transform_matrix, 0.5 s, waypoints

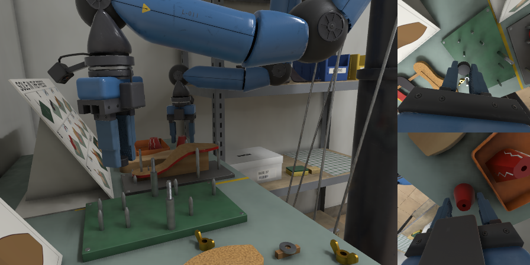R 407 -322 858, 0 0 -100, 93 -38 0, 56. L 593 166 961, 0 0 -100, -60 -80 0, 26. Base. Camera 561 589 1083, -22 -95 -21, -97 23 -3
right matrix: 0.376 0.927 -0.004 0.407 0.927 -0.376 0.003 -0.322 0.002 -0.005 -1.000 0.858; gripper: 0.056
left matrix: 0.804 -0.595 0.001 0.593 -0.595 -0.804 0.002 0.166 0.000 -0.002 -1.000 0.961; gripper: 0.026
base: 0.000 0.000 0.000

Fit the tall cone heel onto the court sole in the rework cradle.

right matrix: 0.375 0.927 -0.001 0.408 0.927 -0.375 0.003 -0.322 0.002 -0.002 -1.000 0.849; gripper: 0.030
left gripper: 0.000
